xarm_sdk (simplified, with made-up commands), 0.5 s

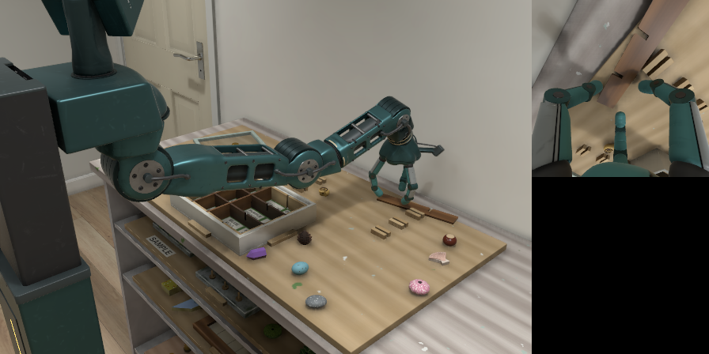R 734 -66 54, 0 0 -100, -97 -25 0, 61, tips 0 -39 153, 34 20 152, -34 20 152. Base. Camera -258 -804 694, 55 71 -45, 79 -62 -1
arm.set_servo_cartesian([734.3, -65.6, 53.6, -179.9, 0.0, -75.7])
arm.set_gripper_position(353)
arm.move_thumb(0.0, -38.8, 152.7)
arm.move_index(33.9, 19.6, 152.1)
arm.move_middle(-33.8, 19.5, 152.5)
base.move(0.0, 0.0, 0.0)

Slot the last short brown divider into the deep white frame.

arm.set_servo_cartesian([735.6, -66.5, 34.7, -179.9, 0.0, -75.7])
arm.set_gripper_position(354)
arm.move_thumb(0.0, -39.2, 152.5)
arm.move_index(34.1, 19.4, 152.0)
arm.move_middle(-33.3, 19.8, 152.5)
